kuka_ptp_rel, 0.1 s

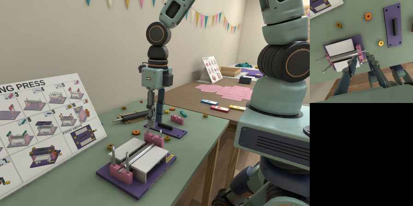R joints -36 18 -12 129 6 34 19, 362 156 942, 1 0 -100, 0 -100 0, 36. Torso joints 385. Base. Camera 43 638 1203, 53 -79 -33, -83 -56 3

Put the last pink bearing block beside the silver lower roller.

PTP_REL {A1 2.35, A2 -0.61, A3 -1.06, A4 0.02, A5 -0.31, A6 0.99, A7 -2.23}
GRIP(36.3)
